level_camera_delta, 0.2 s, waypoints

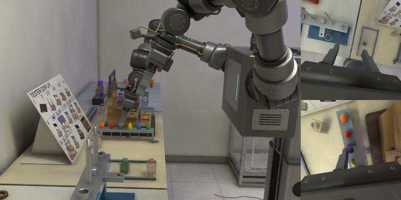R -113 444 1396, -31 95 0, 1 0 100, 16. L -21 197 939, -42 91 1, 2 0 100, 62. Base. Camera 529, 1 24 97, 100 -2 0

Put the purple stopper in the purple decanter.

R500449503500500500484 L501500500 B500500500
